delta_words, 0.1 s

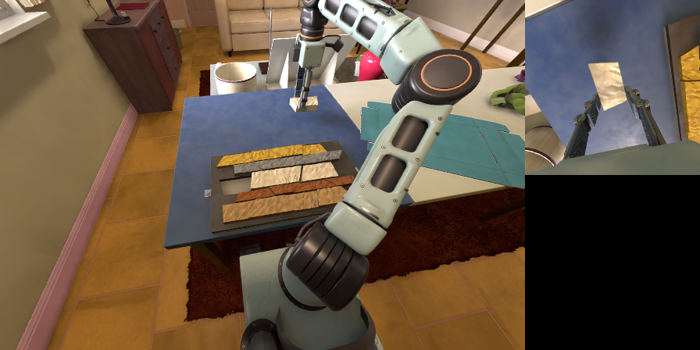R 139 355 609, 1 100 1, 12 1 -99, 54. Base. Camera 1252, 0 81 59, 100 0 0

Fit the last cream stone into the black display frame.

R left 38 up 1 near 52 tipaway 0 close 12
